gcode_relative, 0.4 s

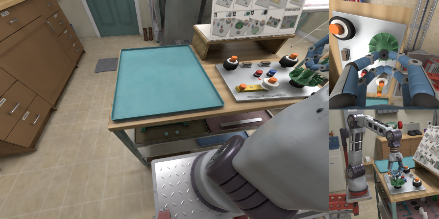R 573 -386 100, -1 1 -100, -99 -11 1, 18, tips 18 -17 146, 18 17 147, -18 5 142, -18 -6 142. Base. Camera 318 179 317, 57 -9 -81, -16 -99 0

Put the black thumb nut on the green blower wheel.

G91 G1 X10.8 Y-2.8 Z0.1 A-0.2 B0.1 C-38.1 S3.2
M100 (thumb) -0.4 -0.9 1.0
M100 (index) -0.5 1.4 0.5
M100 (middle) 0.0 2.2 0.8
M100 (ring) 0.0 -1.1 0.6
